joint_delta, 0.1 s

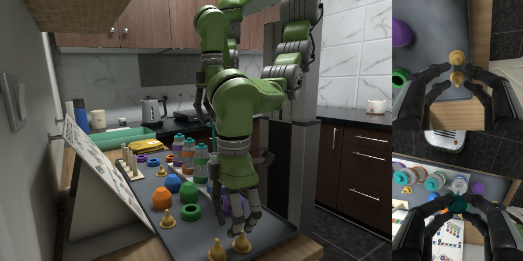R joints -48 32 43 37 121 147 67, 455 218 238, 0 -1 -100, -21 98 -1, 12, tips 19 -14 145, 18 14 146, -18 15 145, -18 -16 146. L joints 26 22 30 43 39 -116 -86, 552 434 70, 0 0 -100, 15 99 0, 24, tips 19 20 147, 18 -20 147, -18 -19 146, -18 20 146. Torso joints 838. Base. Camera 804 759 354, -46 -86 -22, -87 48 -5

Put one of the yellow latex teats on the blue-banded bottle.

R496502494506506497508488t499506498i500491496m500491497r500511496 L499500500500500500501501i500500500m500500500r500501500 B500500500
